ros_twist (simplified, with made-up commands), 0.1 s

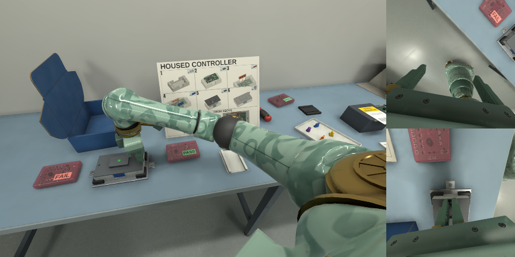R 545 -136 54, 0 -1 -100, -96 29 0, 8. L 456 242 242, 0 0 -100, 0 -100 0, 110. Base. Head -39 41. Camera 158 -53 496, 58 -47 -66, -63 -78 0

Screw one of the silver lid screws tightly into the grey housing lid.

right_twist: {linear: {x: 0.000, y: 0.000, z: 0.000}, angular: {x: 0.01, y: -0.01, z: -1.85}}
right_gripper: {position: 0.000}
left_twist: {linear: {x: 0.000, y: 0.000, z: 0.000}, angular: {x: 0.00, y: 0.00, z: 0.00}}
left_gripper: {position: 0.110}
cmd_vel: {linear: {x: 0.000, y: 0.000}, angular: {z: 0.00}}
head: {pan: 0.00, tilt: 0.00}
